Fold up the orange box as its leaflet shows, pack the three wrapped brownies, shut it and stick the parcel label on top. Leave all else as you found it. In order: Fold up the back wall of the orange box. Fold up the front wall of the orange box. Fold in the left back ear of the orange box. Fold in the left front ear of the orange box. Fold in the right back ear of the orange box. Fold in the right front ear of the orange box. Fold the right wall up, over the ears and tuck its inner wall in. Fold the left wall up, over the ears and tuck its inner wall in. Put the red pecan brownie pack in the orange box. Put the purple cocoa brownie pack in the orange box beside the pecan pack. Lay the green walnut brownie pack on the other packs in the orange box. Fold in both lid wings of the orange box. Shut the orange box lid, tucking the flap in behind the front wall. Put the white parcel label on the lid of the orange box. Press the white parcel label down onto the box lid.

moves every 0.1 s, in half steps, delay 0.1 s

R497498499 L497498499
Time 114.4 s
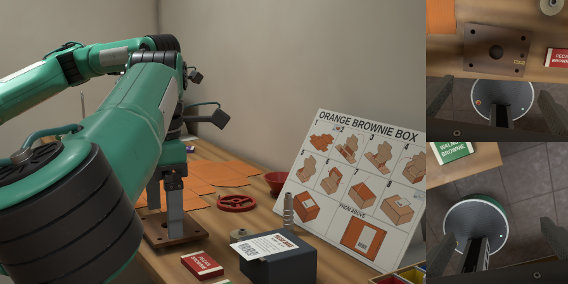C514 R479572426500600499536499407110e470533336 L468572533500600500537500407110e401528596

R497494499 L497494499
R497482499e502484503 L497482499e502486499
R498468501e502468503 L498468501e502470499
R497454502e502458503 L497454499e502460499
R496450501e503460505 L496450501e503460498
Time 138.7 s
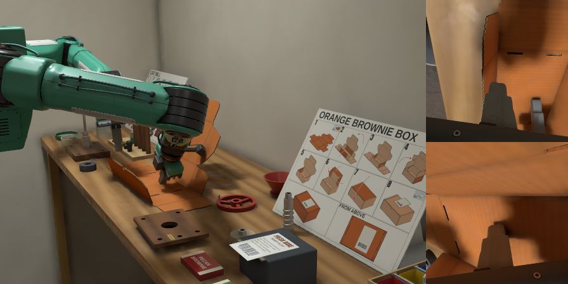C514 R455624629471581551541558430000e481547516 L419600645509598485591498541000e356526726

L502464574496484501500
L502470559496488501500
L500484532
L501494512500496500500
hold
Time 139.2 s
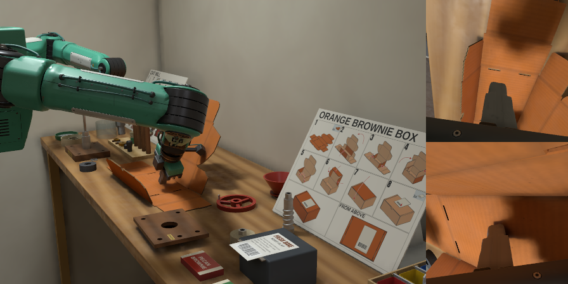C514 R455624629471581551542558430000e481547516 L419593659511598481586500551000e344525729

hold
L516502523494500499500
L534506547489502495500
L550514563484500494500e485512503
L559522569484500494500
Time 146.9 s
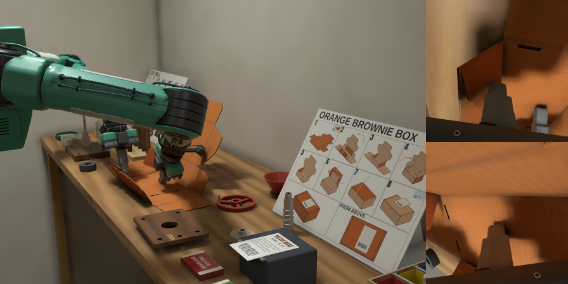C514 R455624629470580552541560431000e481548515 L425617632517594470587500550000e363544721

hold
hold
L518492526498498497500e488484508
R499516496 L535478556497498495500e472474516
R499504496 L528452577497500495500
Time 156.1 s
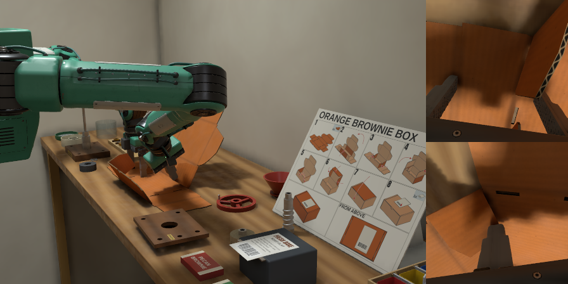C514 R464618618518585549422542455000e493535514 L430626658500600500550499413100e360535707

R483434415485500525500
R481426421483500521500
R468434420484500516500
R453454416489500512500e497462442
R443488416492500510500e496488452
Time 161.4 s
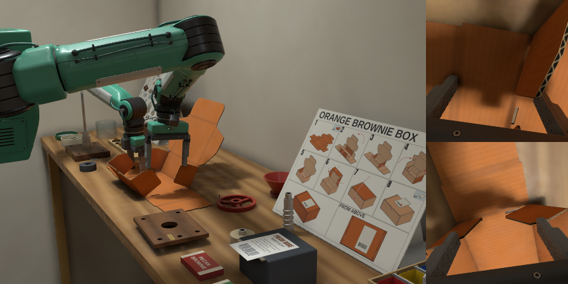C514 R462604604492600497410492458100e490512525 L430626658501600500550499413100e360535707

R491520494493502512490
R494524495498502501500
R498526497503502491494
R504524502505508487500
R506524505503512491488
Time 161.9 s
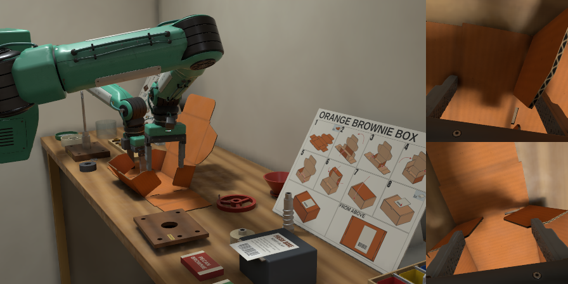C514 R462605604497600499408497461087e490511525 L430626658501600500550499413100e360535707

R501524504501510497500
R497522502498504504488
R495526503496496505500
R497524507498490504482
R497530509498486501500
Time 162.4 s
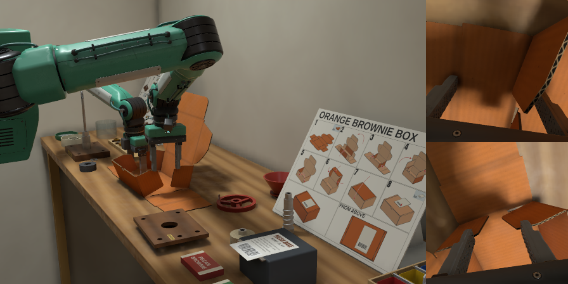C514 R461607605496600499408496462042e490513527 L430626658501600500550499413100e360535707

R497528509500484500483 L497514499501500502492
R497534509502482496500e494512523 L499502498504500495500
R498528508503482493489e495508521 L502492496508500487460
R498528501501488494500e497512514 L513490487516500477460
L522490475518500473460
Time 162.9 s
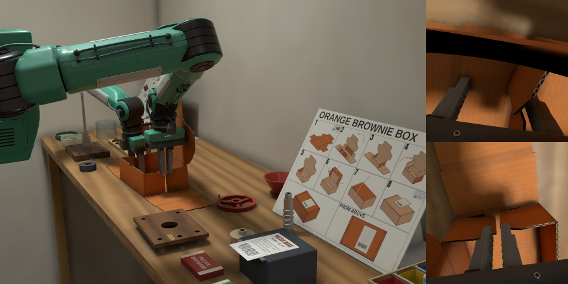C514 R461610608500600500413500451011e489514530 L431625658507600503550500414060e359535707

R494518499500498500500 L521494471511500481460
L515496480504500492500
L508498490
R496518498
hold
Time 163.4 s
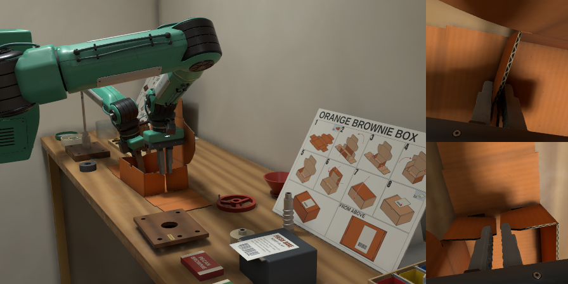C514 R461610608501600500414501450012e489513531 L434624653518598511550500414013e362536706

L502498496500500500487
hold
L501502497
L499512498
L499522498
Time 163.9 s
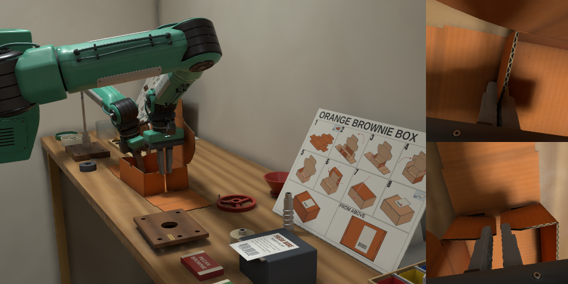C514 R461610608501600500414501450012e489513531 L435624653518598510550499414002e362537706

L497526499
hold
hold
R498502497
R499486491498498501497
R501468470498484501500
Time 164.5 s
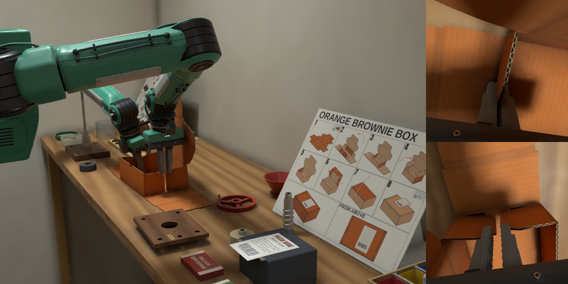C514 R461609607500600500414500449008e489513530 L435624653519598510550499414002e362537706

R508454448500468500500
R519458436500454500500
R527472433500442500500
R535488438500438500500
R537498441500438500492e506496438
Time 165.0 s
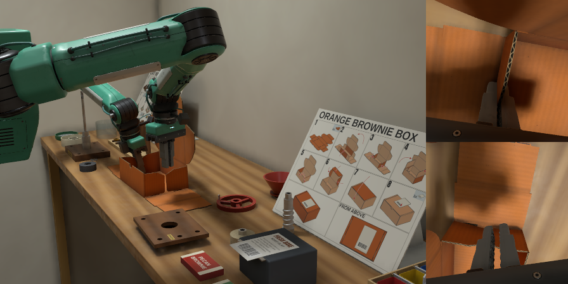C514 R466601592500600500443501418008e492508512 L435624653519598510550499414002e362537706

R537500444500438500500
R536500446499436498500
R536508446499436498500
R536518449500438500500
R537530451500438500500
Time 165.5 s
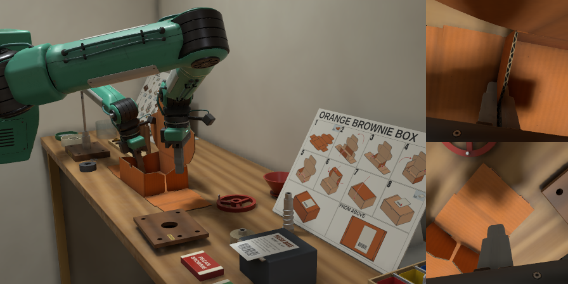C514 R474602580500600500490500400000e493508499 L435624653519598510550499414002e362537706

R537538455499436498500
R534544458499438498500e501520466
R534552460499440498500e501522473
R524566472500456500500e503534491
R513578484500474500500
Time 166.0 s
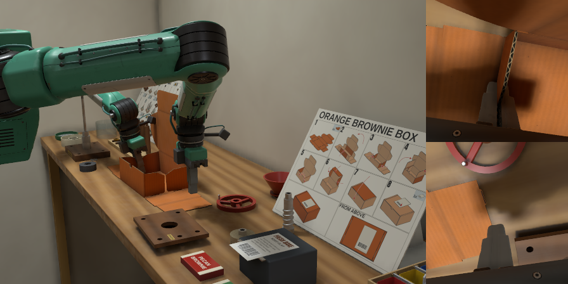C514 R484615568500600500546500411000e493516488 L435624653519598510550499414002e362537706

R504566492
R501542497
R498522501
R498514501
hold
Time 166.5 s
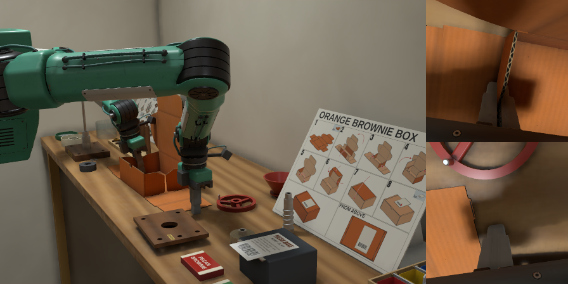C514 R484626567500600500550500414000e494522490 L435624653519598510550499414002e362537706

hold
R493506512
R487504521
R483504528
R485502525
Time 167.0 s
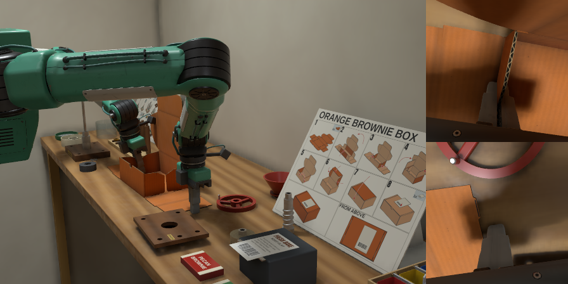C514 R483626569500600499550499414000e494522491 L435624653519598510550499414002e362537706

R488498518
R492494513
R492484513
R490474514
R490468517507498503500
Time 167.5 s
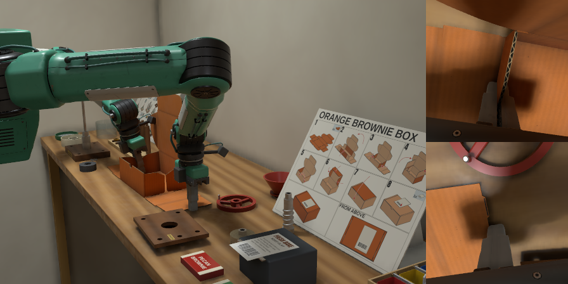C514 R482624571501600499550498413000e494522494 L435624653519598510550499414002e361537706

R487464521511500505500e498484489
R487462523516500509500
R485464527519498511500
R482468531523498513500
R482474534526500516500
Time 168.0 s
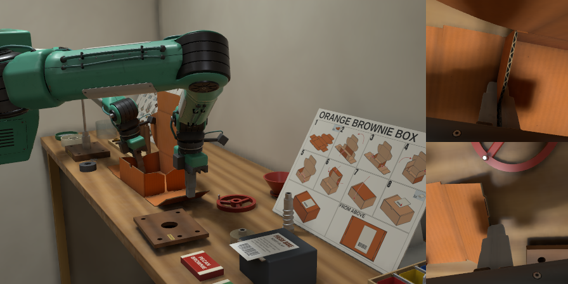C514 R480614575494599510550512414000e493519487 L435624653519598510550499414002e361537706

R480484535528500517500
R481492532531500518500
R481498532531500518500
R483504528530500519500
R485510525523500513500
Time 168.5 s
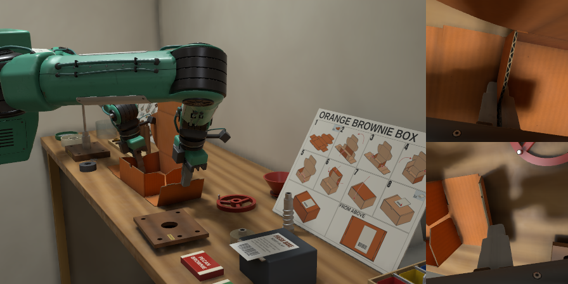C514 R476609581479591535546541421000e492526477 L435624653519598510550499414002e362537706

R489524519516502509500
R491540516e503522515
R494548509501500502500e505518521
R494528509501500502500e503514515
R491496511505500504500e499514498
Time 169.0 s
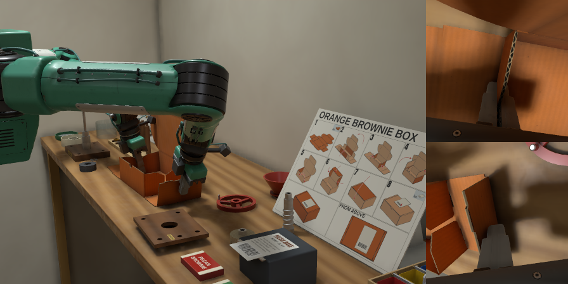C514 R474618585476588541544548424000e492532478 L435624653519598510550499414002e361537706

R491470516512500507500e497508488
R489464519516500509514e496508483
R487468521518500509500
R487476523518500509529
R485484525516500509500
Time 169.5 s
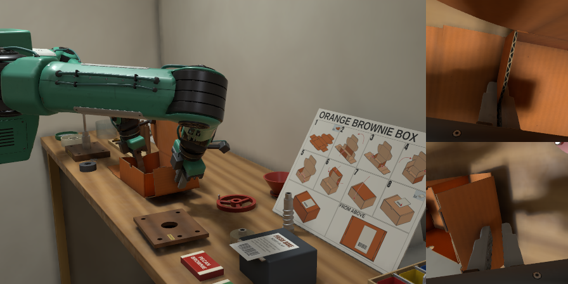C514 R472611589470580552540560431035e491534474 L435624653519598510550499414002e362537706

R483488528513500508518
R476488540519500511500
R470486552523500513507
R470488552513500508500e506516534
R472490548496500498500
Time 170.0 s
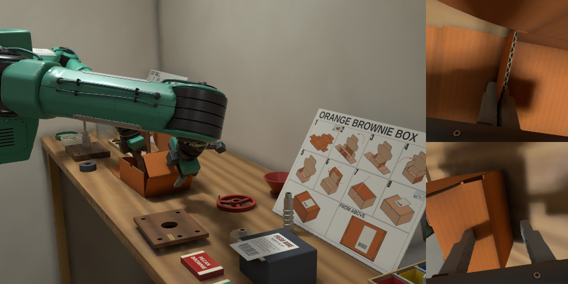C514 R466607600463568563534573441060e491541478 L435624652519598510550499414002e361537706

R475494541481500489500
R478498535473498485500
R482502527469498482500
R484506523466500482500
R487510521465500480500e496440604
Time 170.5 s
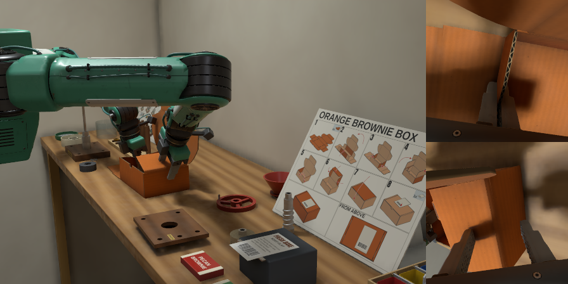C514 R461607607472583548542556428060e495529495 L435624652519598510550499414002e362537706

R491514516468500478497
R499516513478500474500
R507520510487502470496
R514524510492502467500
R518530509491504462496
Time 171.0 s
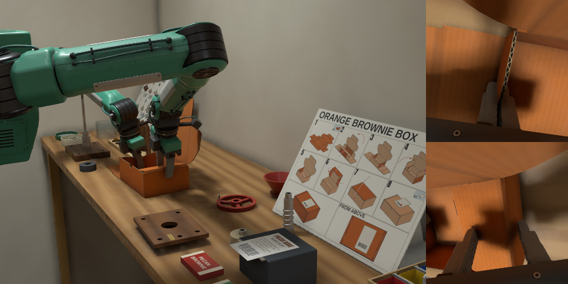C514 R460609611495595530551528419053e492514519 L435624652519598510550499413002e362537706

R523538509491504462500
R526538506495506465492
R526532502500506468500
R524530500505504472490 L497524502499502503521
R527524496512502475500 L497510502
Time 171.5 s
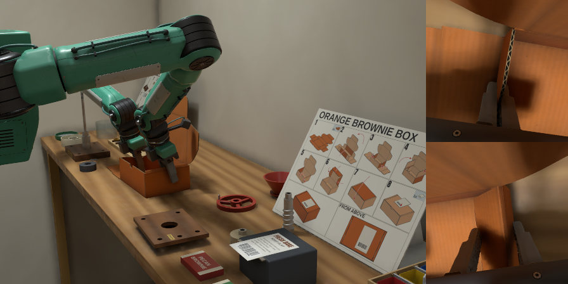C514 R466617612524593529554512417032e489513530 L435625652519598510550499413009e362537706

R523522499514500478489e504526499 L498488501499500503516e504484499
R515512494506502484500e500512510 L495454496499500506500e501472502
R506510491494506487493 L488428493496500508500e491462504
R503512491486508490500 L483412500493500512500e483454507
R502512492484510491492 L479408512492500513488
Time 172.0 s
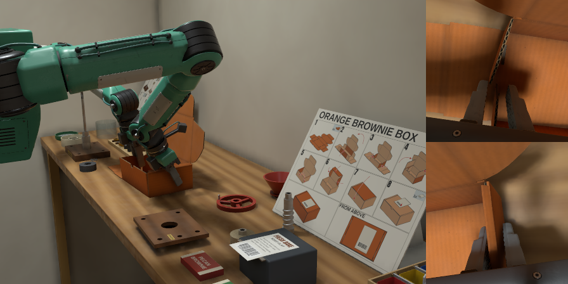C514 R470619612537588531554507416016e488515533 L433615652514599508550500413025e361533707

L468430541493500514500
R501510494494502499500 L457462572493500514486
R499514496 L451488589493500514500
R499520496 L449502592493500512500
R499526496 L451518591e427504503
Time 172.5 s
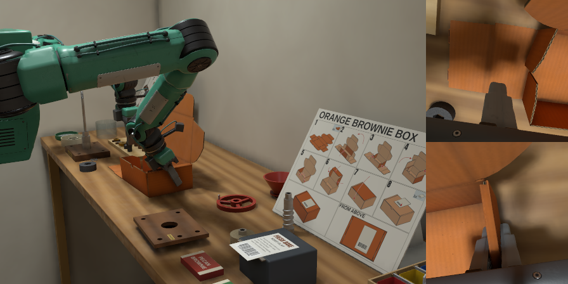C514 R470620612541588524551500414010e486515538 L422603671502600501550500413000e341526710

R499526496 L452534586498500504500
R499526496 L453548580
R499528496 L456558571
R502530496 L470570549
R502532496 L487574523503500501500
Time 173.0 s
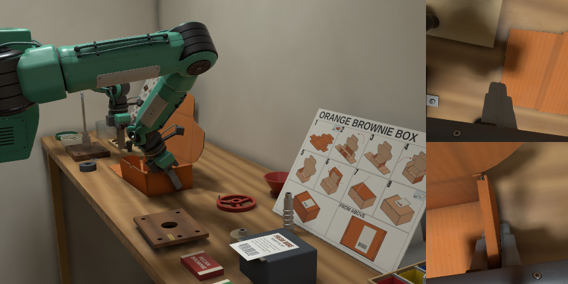C514 R470622611541589523551499414010e486516538 L411617690500600499550499413000e326530710

R502534496 L497560507
R504536495 L501540502
L502524499
R505534497 L502514499
L502506499
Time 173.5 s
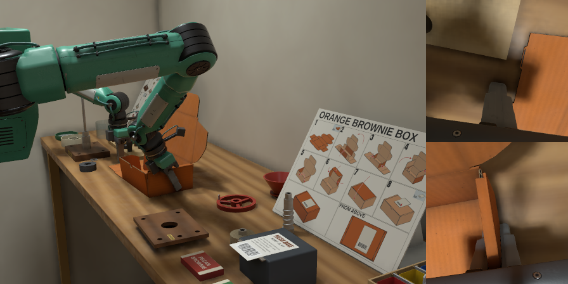C514 R470623611539590522551499414010e486517538 L411627691500600500550500413000e329533710

hold
hold
hold
R505538497e503542501
R505542497e505552494 Le504498499
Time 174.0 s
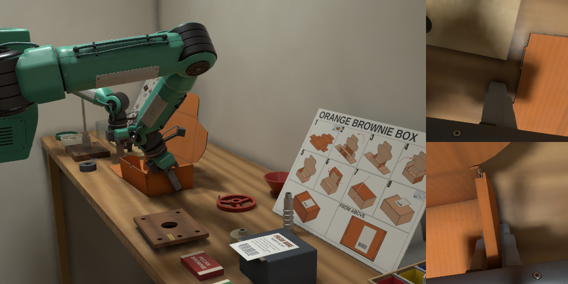C514 R469623611538590522550499414010e486517538 L411627691500600500550500413000e329533710

R507544496e509556489
R507546496e505560494
Le500504500
hold
hold
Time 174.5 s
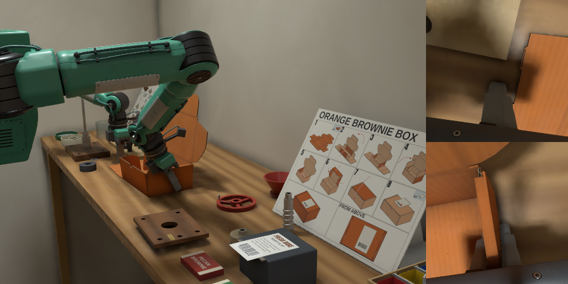C514 R469624611537590521551499414010e488521536 L411627691500600500550500413000e329532710

hold
hold
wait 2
R513532501 L513502491
R517522503 L524500482
R518518505 L526500478
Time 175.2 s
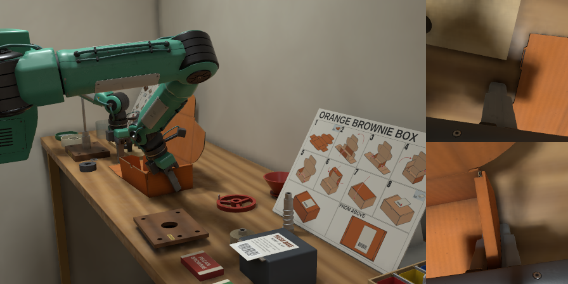C514 R469624611537591521551499414010e488521536 L412627690500600500550500413000e331533710

L520500479
L510496483
L509490484
L510482483
L512474482
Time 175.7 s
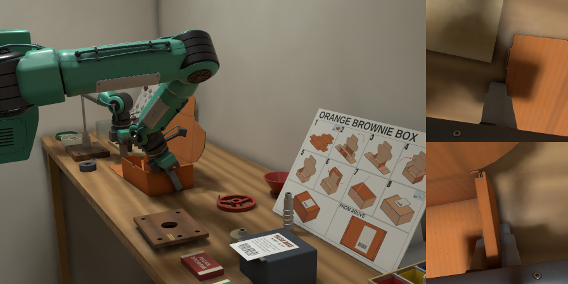C514 R470623612538590521551499414010e488521535 L414626688499600501550502414000e334533710

L513468479494500495500
L511464478490500492500
L512464475484502491500
L514466471481502489500
L516470467477502487500e483490500
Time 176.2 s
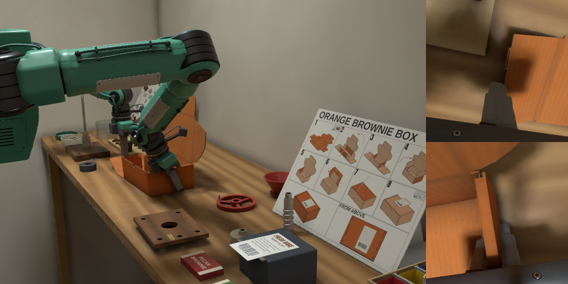C514 R470623612538590521551499414010e488520535 L416618686502600497551496414000e331531710

L518476466473502485500e480494499
L517484464470502484500
L516490470470502484500
L515492473469500482500
L515494475472500483500
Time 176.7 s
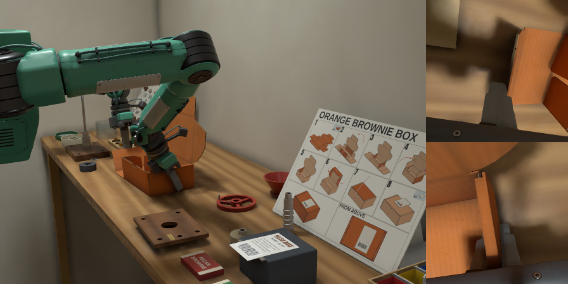C514 R470623612538590522551500414010e488521535 L420612678516595472547468418000e324531709

L510502479478500486500
L509510484486500490500
L507534488
L505550489
L505532489497500499500
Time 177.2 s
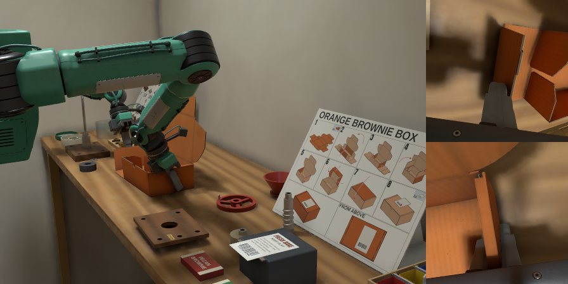C514 R470623612538590522551499414010e488521535 L422616675524588459544453424000e324534709

L507498488493500497500
L510472483488500493500
L513464479486500490514
L513468477484502491500
L513478477484502491537
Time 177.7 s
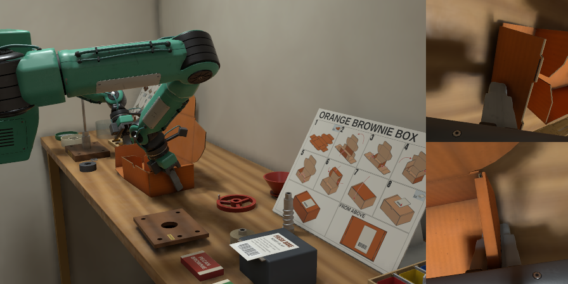C514 R470623612538590522551499414010e488521535 L424613671528583452542444428010e322535709

L516486474484500491500
L518488469484500491518
L524488457481500489500e513508501
L529486447477500487508e520512501
L530488448488500493500e528506503
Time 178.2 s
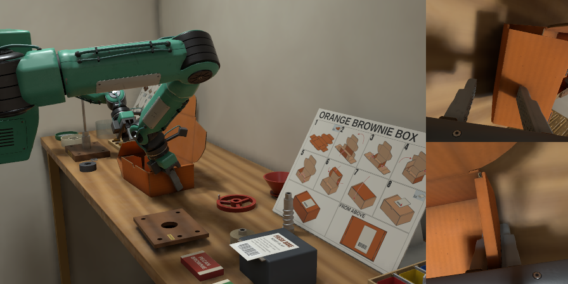C514 R470623612538590522551499414010e488520535 L429609663535571439536430439061e324537709

L528490452504500502500
L522494458519502511500
L520498465528502517500
L517502472532500519500
L515504475532500519497
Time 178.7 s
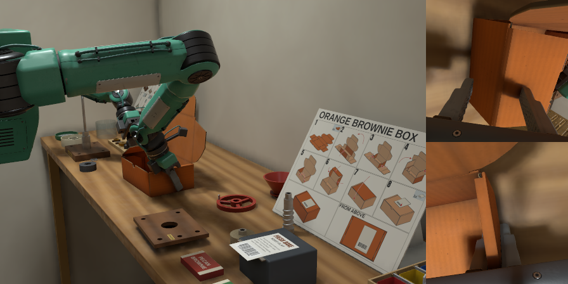C514 R470623612538590522551500414010e488521535 L435608652530579447540439431061e337533710

L513508479534500518500
L512512485534500518500e578470493
L513516494533498506500e560474493
L516518502533498495494
L514522507534498489500
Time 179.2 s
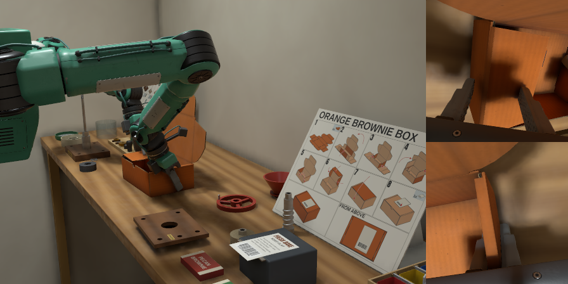C514 R470623612538590522551500414010e488520535 L438610649521594473546466418052e352527709

L517524510537496490496
L516524513535496488500
L516524513530496487490
L513524515525496483493
L516526516521498481492
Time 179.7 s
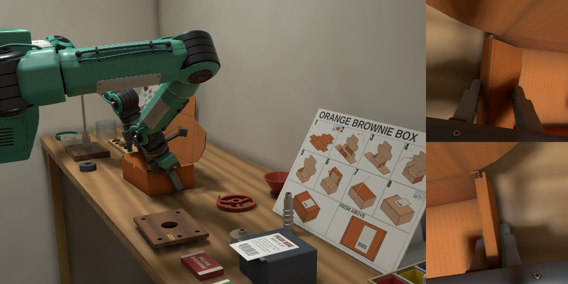C514 R471623612538590522551499414010e488520535 L441616652532595502546487412040e360528707

L513524520516500477500
L510518518510502476489
L504514517510498486500
R506522501505500494500 L503512512512494499492
L502510511516492509496
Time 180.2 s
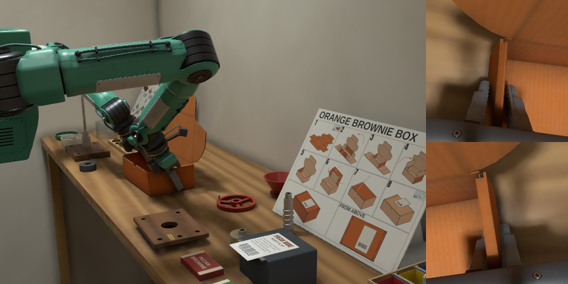C514 R471623611538590521550499414010e488521535 L443620655547588512545489411021e357533707

L503510508515492512492
L500510507510494508491
L499506503
hold
hold
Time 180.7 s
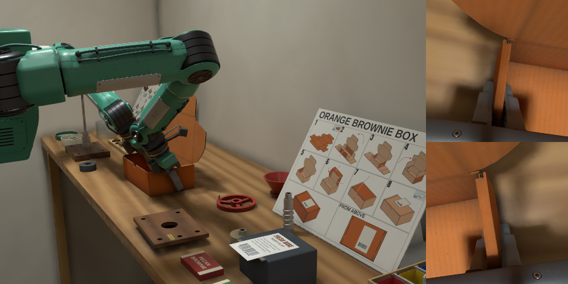C514 R471623611538590521550499413010e488521535 L443621657541588523550499413010e363533706

L501510502
L501516502
L501522502e512504497
L500528500
L500530500
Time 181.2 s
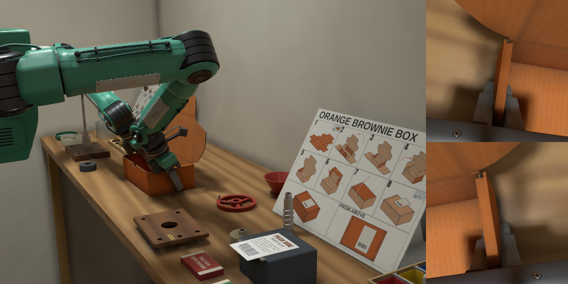C514 R471623611538590521550500413010e488521535 L443622657542588524550500414010e364534706

L500528500
L498530501
L498534501
L499536503
L499538503
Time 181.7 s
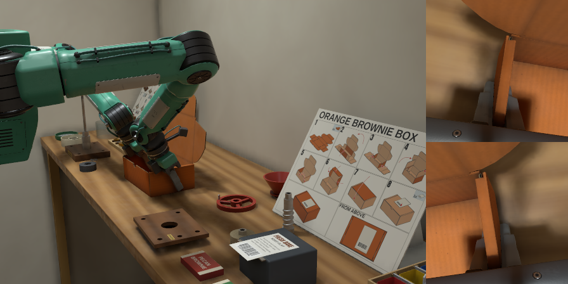C514 R471623611538590521550500413010e488521535 L443623657540588523551499414009e365534705

hold
hold
hold
hold
R500486500501498502515 L496498501498502504515
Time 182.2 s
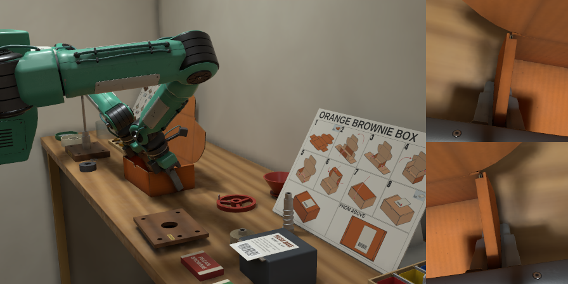C514 R471623611538590521550500413010e488521535 L443624657539589523551500414009e365534705

R492448496495498511528 L491462497493502512525
R481406486486500526500 L478416493486500526500
R464382469478504539515 L458384485479498536518
R466386443482512541500 L441380492474486537500
R478406418488524535503 L435394508475472531503e448446509
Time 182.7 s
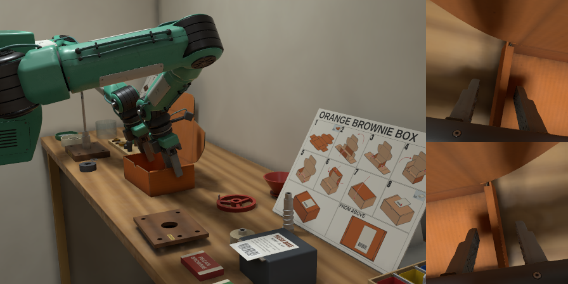C514 R467608609521597511549499413053e488509529 L439611657522597513551500414051e362524706

R500446393494538523500 L444422531481454518500e438468508
R517480379496548512504 L460444551488440508503e434482509
R525504369500552507500 L478464568492434503500e444496507
R528506367501552504503 L498470579494432499503e459500504
R528510367501552504500 L505476586496432501500e472500502
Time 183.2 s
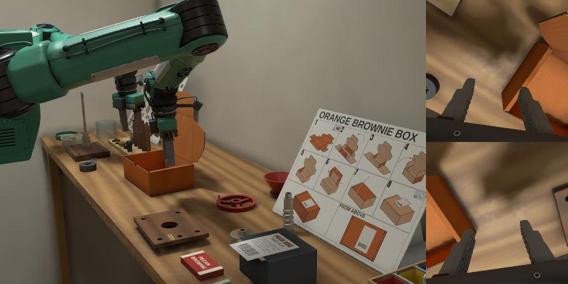C514 R468595579504600504513503401063e491502494 L427591669505600503585497448060e343516709

R529512369498552504504 L508478586496432501503e477498501
R531510371498550504500 L511478587497434499500
R529510372499550503503e462548352 L512482586497434499503
R529510369499552503500e449556346 L523486581497434499500
R528510367498552501504e435566354 L537490576498434501500
